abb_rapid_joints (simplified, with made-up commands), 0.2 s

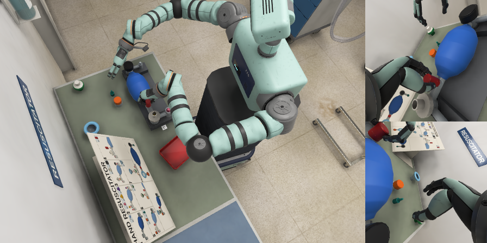R joints 40 55 -22 104 79 -60 -4, 584 -224 137, 43 2 -90, 56 78 28, 57, tips 12 5 104, 20 74 105, 5 74 105. L joints 89 27 -78 103 76 -97 115, 478 -58 101, 0 2 -100, -98 21 1, 18, tips 13 -24 105, 20 -55 105, 5 -55 105. Torso joints 235. Base. Camera 576 465 1156, -19 -34 -92, -95 30 8
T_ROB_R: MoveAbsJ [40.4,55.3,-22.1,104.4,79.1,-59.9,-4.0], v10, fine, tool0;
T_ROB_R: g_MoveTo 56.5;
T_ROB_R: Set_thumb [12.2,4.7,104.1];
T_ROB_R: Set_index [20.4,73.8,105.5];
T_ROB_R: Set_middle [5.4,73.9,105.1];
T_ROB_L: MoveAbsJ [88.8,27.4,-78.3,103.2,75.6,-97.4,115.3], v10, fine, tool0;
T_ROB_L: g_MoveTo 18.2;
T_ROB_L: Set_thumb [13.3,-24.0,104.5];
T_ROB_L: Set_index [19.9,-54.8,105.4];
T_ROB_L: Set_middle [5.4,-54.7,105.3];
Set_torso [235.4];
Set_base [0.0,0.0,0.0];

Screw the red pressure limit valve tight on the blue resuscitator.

T_ROB_R: MoveAbsJ [40.3,55.3,-22.0,104.3,79.2,-59.8,-4.2], v10, fine, tool0;
T_ROB_R: g_MoveTo 56.9;
T_ROB_R: Set_thumb [12.4,4.4,104.1];
T_ROB_R: Set_index [20.4,74.0,105.5];
T_ROB_R: Set_middle [5.4,74.0,105.1];
T_ROB_L: MoveAbsJ [84.0,33.4,-74.4,104.1,72.1,-75.8,76.8], v150, fine, tool0;
T_ROB_L: g_MoveTo 2.2;
T_ROB_L: Set_thumb [15.3,-51.4,93.1];
T_ROB_L: Set_index [17.9,-42.3,100.4];
T_ROB_L: Set_middle [4.4,-41.7,99.4];
